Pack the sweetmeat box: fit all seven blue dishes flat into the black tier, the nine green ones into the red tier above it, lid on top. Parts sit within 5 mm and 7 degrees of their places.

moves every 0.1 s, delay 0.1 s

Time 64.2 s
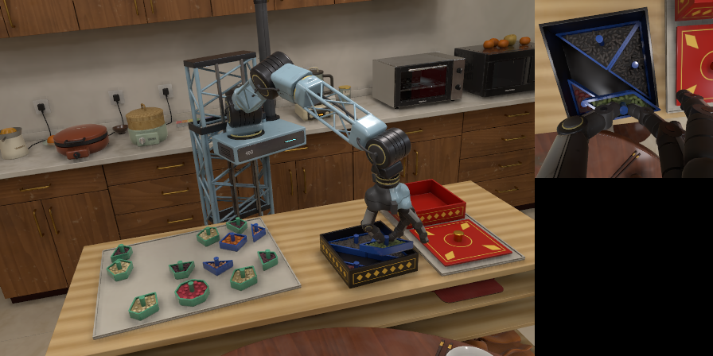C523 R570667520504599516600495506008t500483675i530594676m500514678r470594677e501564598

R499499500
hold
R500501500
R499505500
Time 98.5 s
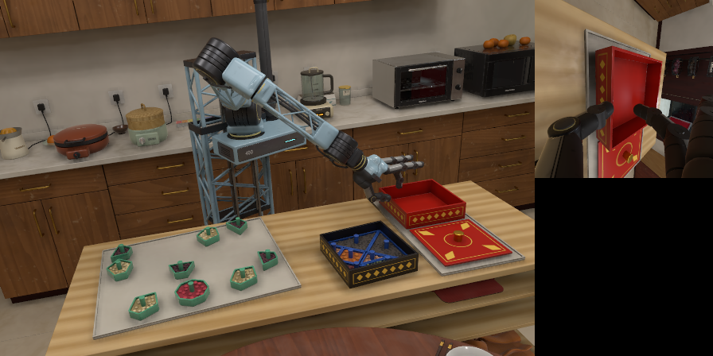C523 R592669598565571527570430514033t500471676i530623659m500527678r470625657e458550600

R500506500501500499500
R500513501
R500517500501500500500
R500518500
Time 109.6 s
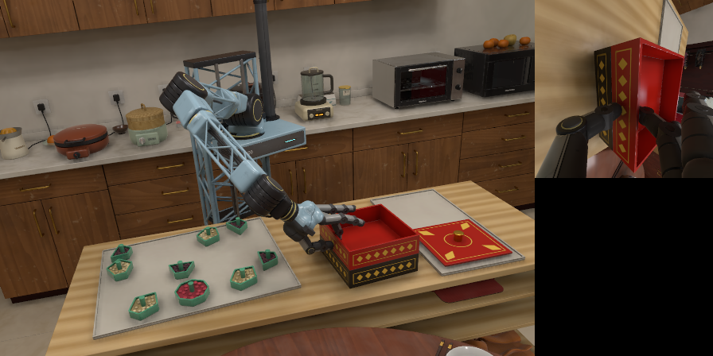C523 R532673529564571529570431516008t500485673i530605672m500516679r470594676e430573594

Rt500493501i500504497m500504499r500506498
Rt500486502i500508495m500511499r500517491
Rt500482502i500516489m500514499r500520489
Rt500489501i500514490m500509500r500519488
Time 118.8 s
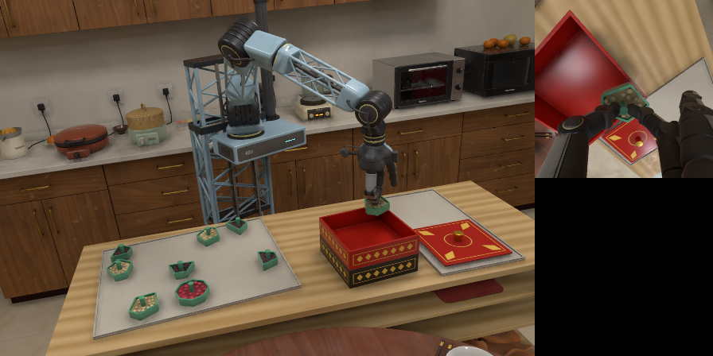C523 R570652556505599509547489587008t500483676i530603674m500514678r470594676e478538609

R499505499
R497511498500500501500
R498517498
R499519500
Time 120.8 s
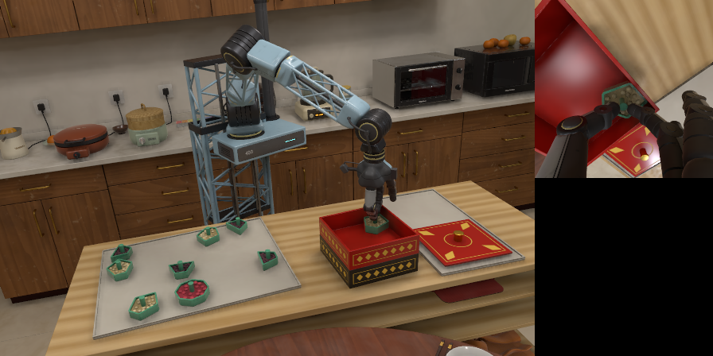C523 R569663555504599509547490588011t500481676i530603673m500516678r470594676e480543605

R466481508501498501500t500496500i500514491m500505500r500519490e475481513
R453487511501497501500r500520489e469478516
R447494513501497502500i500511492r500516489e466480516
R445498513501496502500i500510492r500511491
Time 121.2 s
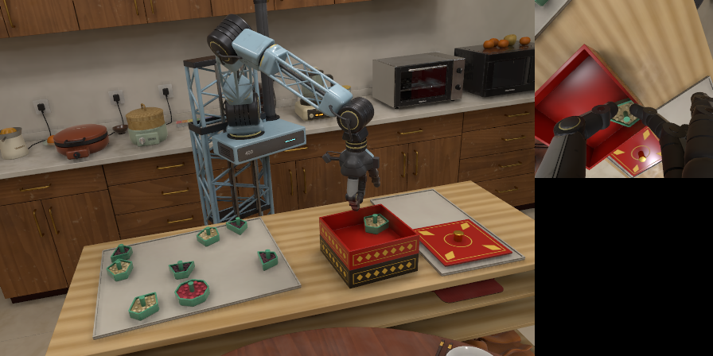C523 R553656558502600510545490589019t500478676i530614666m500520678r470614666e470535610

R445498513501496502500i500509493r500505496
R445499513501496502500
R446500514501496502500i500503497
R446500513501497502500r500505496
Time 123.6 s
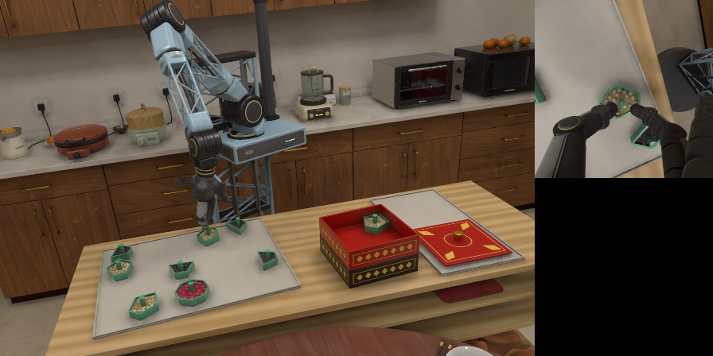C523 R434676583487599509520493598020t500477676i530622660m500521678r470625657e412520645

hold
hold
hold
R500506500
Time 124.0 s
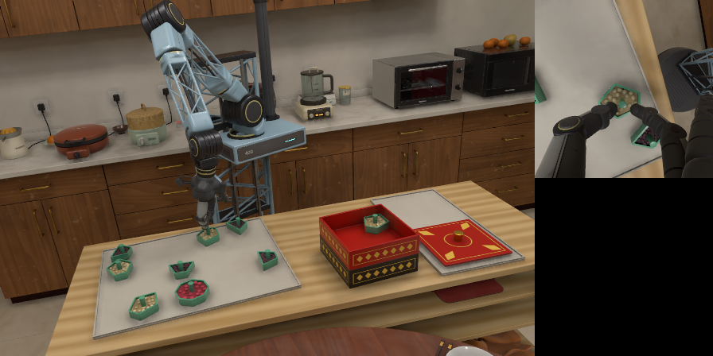C523 R434676583486599509520494598020t500477676i530622660m500521678r470625657e412520645

R499513499
R499515499
R500512500
R501507501
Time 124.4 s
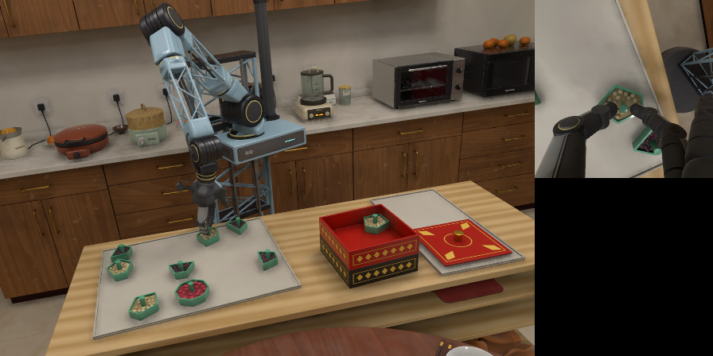C523 R434681583486599509520493598020t500477676i530622660m500521678r470625657e412523642

R500503500
hold
Rt500501500i500503497m500498500
Rt500505500m500495500
Rm500495500
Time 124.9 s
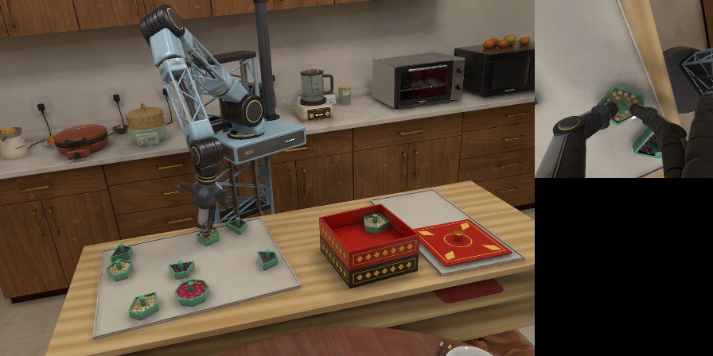C523 R434683583486599509520494598019t500478676i530621660m500520678r470625657e411524641

Rm500494500
Rt500504500m500494500
Rt500501500m500497499
Rt500504499i500502498m500493497r500497502
Rt500507497i500498502m500488494r500493506
Rt500508496i500494505m500487494r500493506
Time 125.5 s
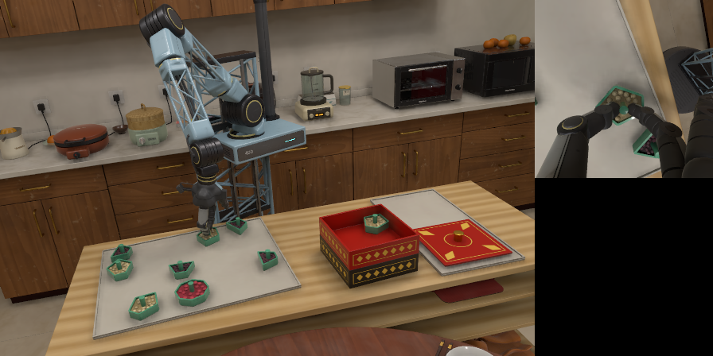C523 R434682583486599509520494598010t500482676i530620661m500515679r470624658e411523641

Rt500509496i500493506m500486494r500492506
Ri500492506r500492506
Rt500508497i500494504r500492506
Ri500495503m500487495r500492505
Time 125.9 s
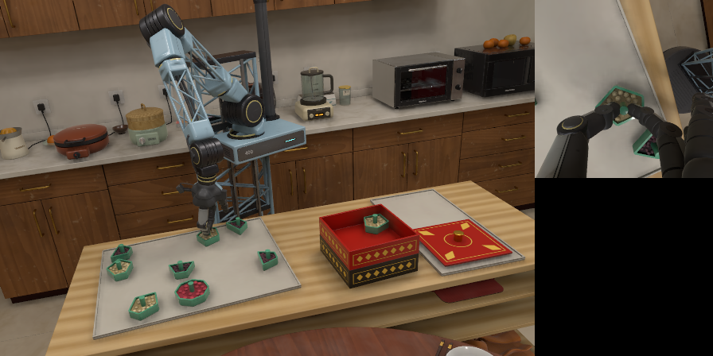C523 R434683583486599509520494598008t500483675i530613667m500514678r470614665e411524640

R500498500i500496503r500492505
R500488500i500494503r500492505
R501476500i500495503r500492505
R503463499i500498501r500493504
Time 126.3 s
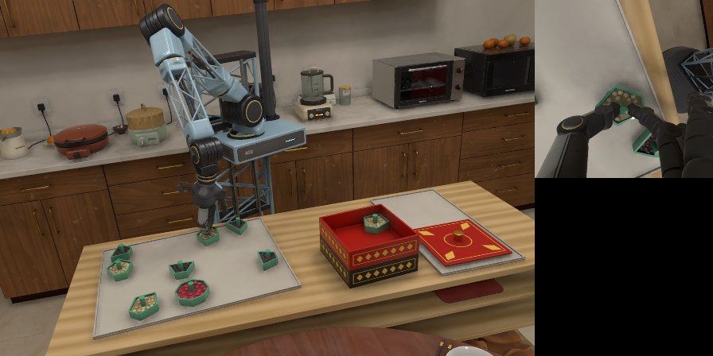C523 R434681583486599509520494598008t500483675i530607671m500514678r470605671e412522642

R507454496i500496502r500496502
R515452490500501500500e514482521
R525456484500503500500
R534465478501504500500i500497501r500498500
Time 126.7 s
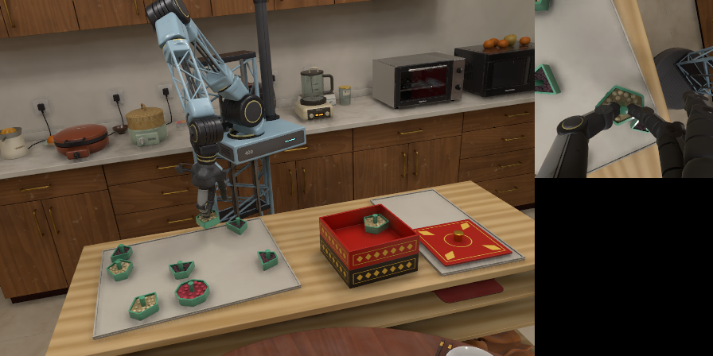C523 R438663581486599509520494598008t500483675i530602673m500514678r470599675e417514652

R541473474501504500500i500497501
R545482472500504500500i500497501r500497501
R547489472500505500500i500496502r500498501
R548495471500505500500
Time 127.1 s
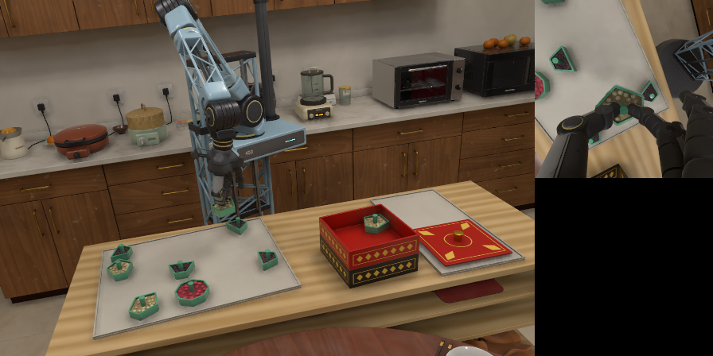C523 R457650569487599510527494596008t500483675i530597675m500514678r470596675e427514645

R547498470500505499500e513516467
R547499471500505499500e514518467
R547499471500505500500e518518467
R548500471499504500500
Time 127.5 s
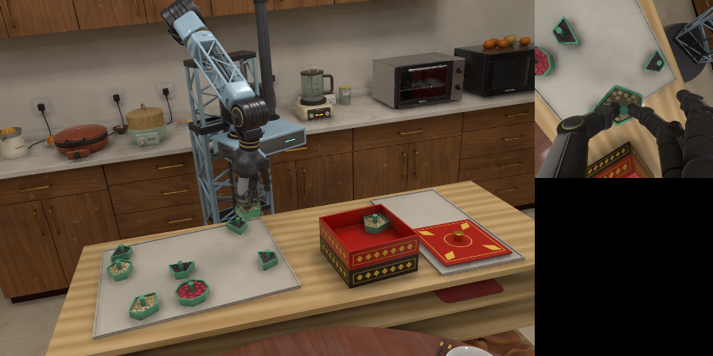C523 R475649559488599512534493594008t500483675i530595677m500514678r470595676e432519634

R548500471499504500500
R547500471499505500500
R548500471499505500500
R547500471500505500500
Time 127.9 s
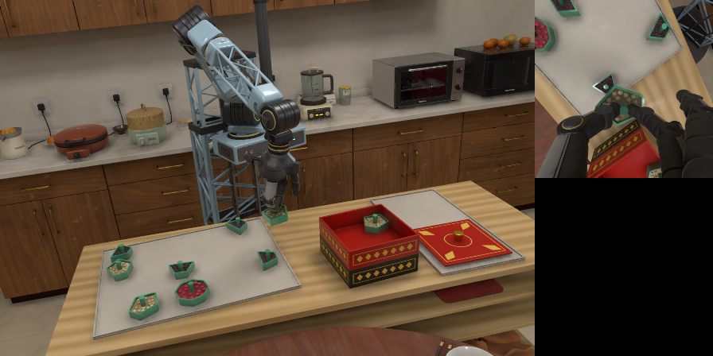C523 R497649547488599512540493591008t500483675i530595677m500514678r470595676e443528620

R547500471500505499500
R548500471499505499500e529526473
R547500471499504500500
R547500471499504500500
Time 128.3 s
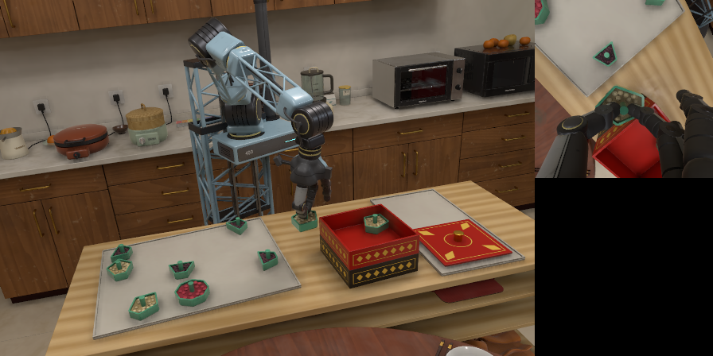C523 R518649535490598514547493588008t500483675i530595677m500514678r470595676e457538608

R547501471499505500500
R545501473499505500500
R541502475499504500500
R532505480499503500500
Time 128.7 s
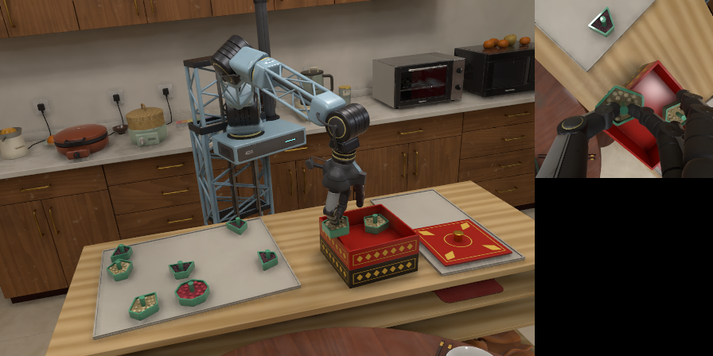C523 R539649523490598515553493584008t500483675i530595677m500514678r470595676e474551599

R522508487499502500500
R510506493
hold
hold
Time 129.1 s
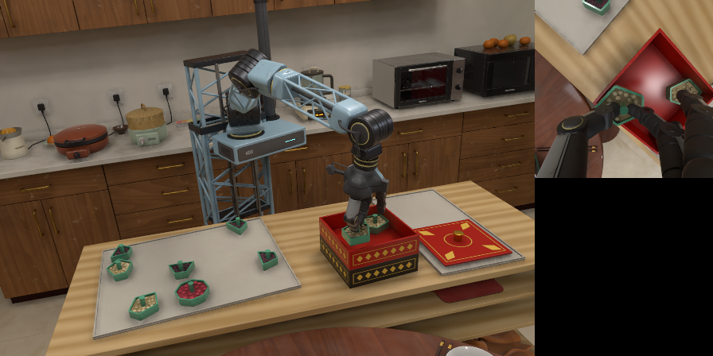C523 R549652517490598515556493582008t500483675i530595677m500514678r470595676e485561595

hold
R500503500498499501500
R499507500498499502500
R500514501499499502500
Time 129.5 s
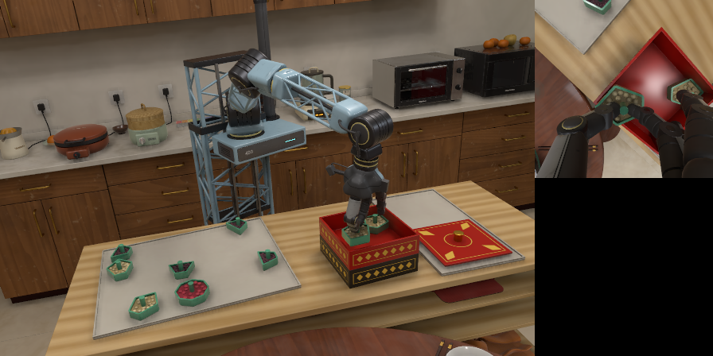C523 R549653517490599513556495583008t500483675i530595677m500514678r470595676e485560596

R500519500
R499519500
R499516500e497508496
R500514500
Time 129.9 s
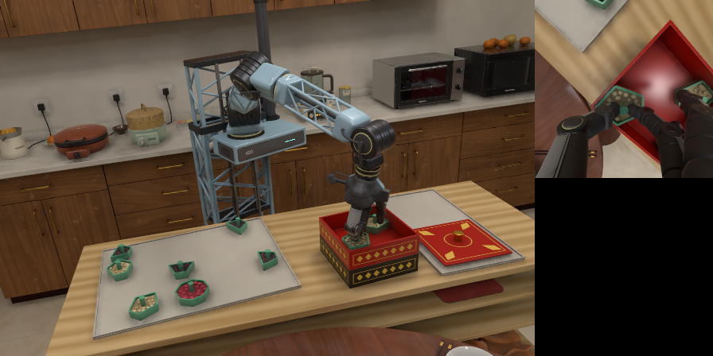C523 R549660517488599512555496583008t500483675i530595677m500514678r470595676e486562595

R500513500
R500512500
R500511500
R500507500
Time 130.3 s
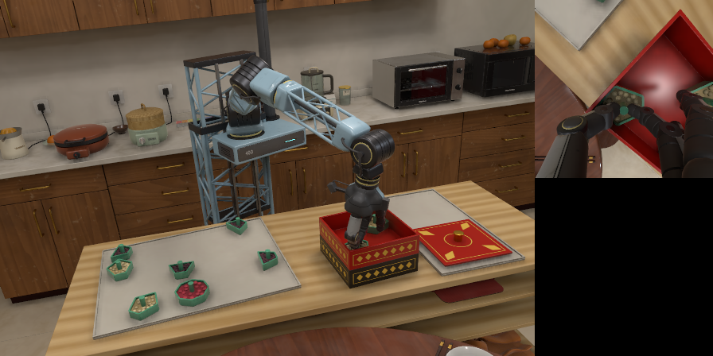C523 R549666517488599512555496583008t500483675i530595677m500514678r470595676e485566593

hold
hold
Rt500504499m500493498
R500499500t500501500m500499500
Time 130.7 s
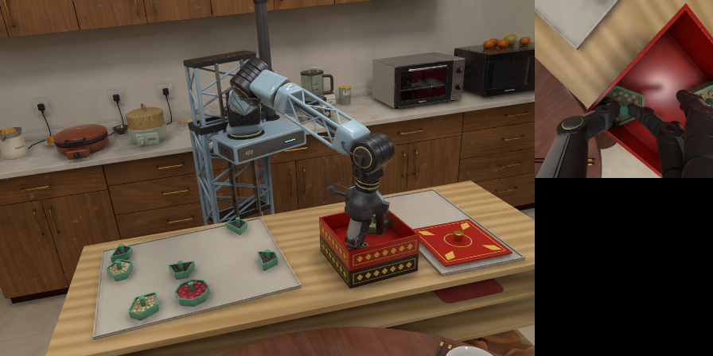C523 R549668517488599512555496583008t500483675i530595677m500514678r470595676e485566593

R500497500t500499500m500501500
R500494500
R500485500t500499499m500501499
R497477500t500499499
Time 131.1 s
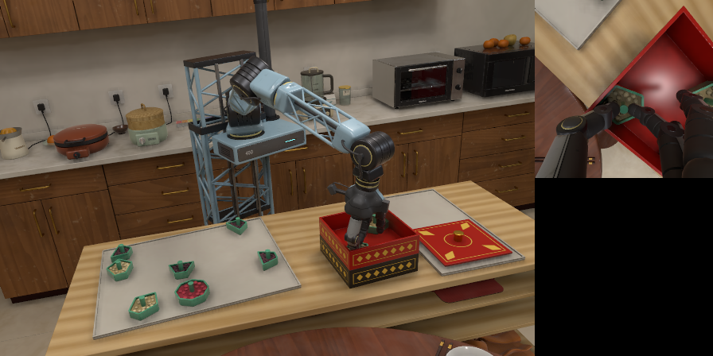C523 R549666517488599512555496583012t500481676i530595677m500516678r470595676e485566593

R482477498t500496500i500504498m500504500r500504498
R464482496500500499500i500516491m500505500r500516492
R451488494500499498500i500520488r500517491
R446493494500499498500i500519487m500502500r500519487e458487506
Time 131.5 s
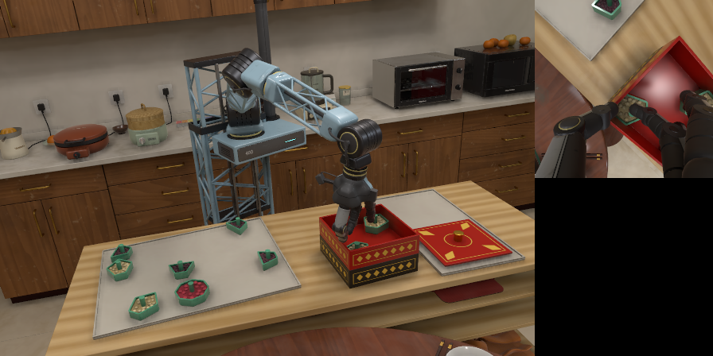C523 R538657515489599512555496583018t500478675i530603672m500520678r470604672e480559595

R445497494500499498500i500515489r500512491e458490505
R444499493500499498500i500510492r500512490e461492506
R444499493499499498500i500506495e464493506
R444499494500499498500i500504497r500505496e465495507
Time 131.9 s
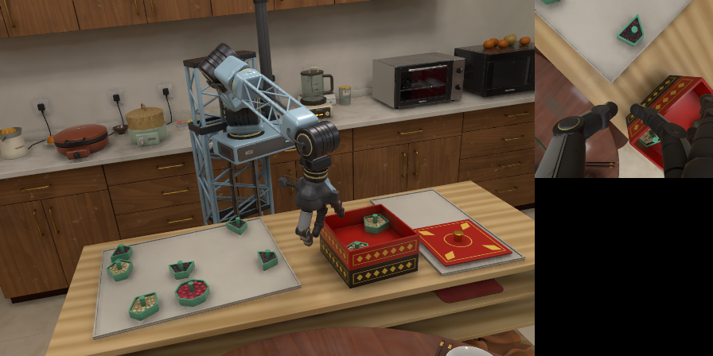C523 R515656512492599511553495585020t500478675i530621659m500521678r470621660e462555597

R444499493500499498500e466497507
R444500493r500501499e467499506
R444500494500499499500
R444500494500499498500
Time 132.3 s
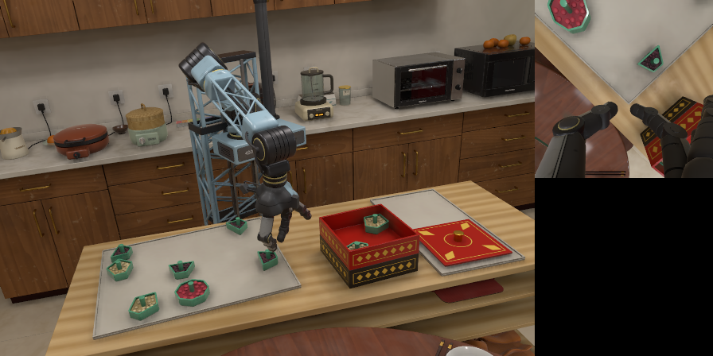C523 R491656508495599511552494585020t500478675i530625657m500521678r470624657e447553599

R444500493499499498500
R444500493r500501500
R444500494500499499500
R444500493500499498500
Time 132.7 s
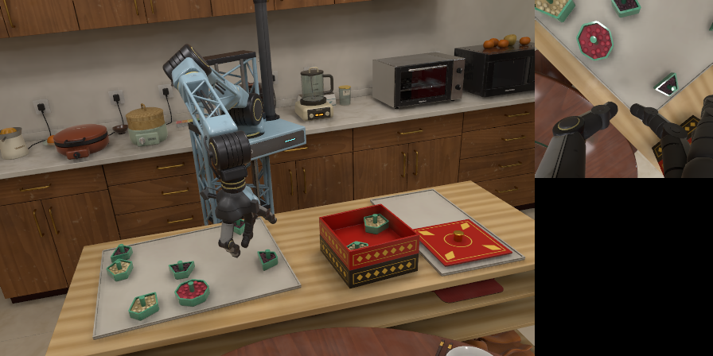C523 R466656504497599510550493586020t500478675i530625657m500521678r470625656e434553602

R444499493
R445499494499499499500e473512505
R445500494499499498500e474514504
R443502493500499498500e478516502
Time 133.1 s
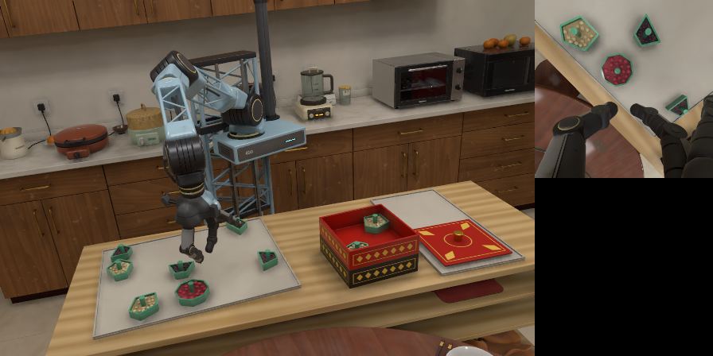C523 R443656501500600510548492587020t500478675i530625657m500521678r470625657e423558604

R444504493500499499500e481518500
R446509493499499499500
R446514494499500499500
R449519494500499499500
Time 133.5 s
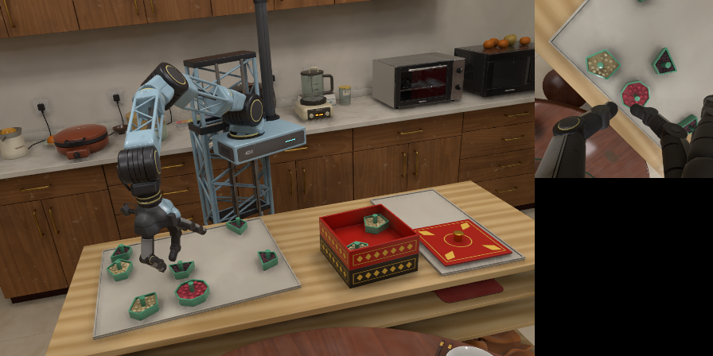C523 R418658497503600510547490588020t500478675i530625657m500521678r470625657e414566604

R458528495500499499500
R468535496
R481533498499500500500
R492526499
